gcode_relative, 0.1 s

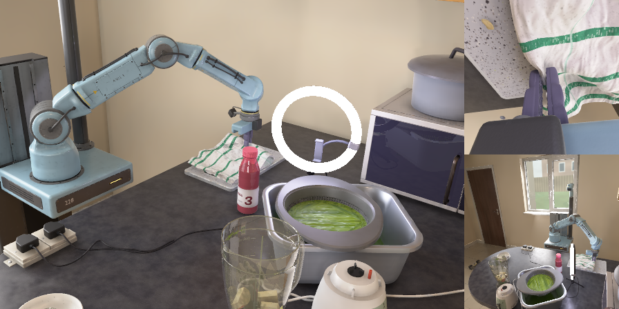R 445 520 69, -1 0 -100, 1 -100 0, 6. Camera 1324 -762 716, -54 73 -41, 80 61 3

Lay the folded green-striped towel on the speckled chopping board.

G91 G1 X0.2 Y8.5 Z-7.1 A0.0 B0.0 C0.0 S0.0
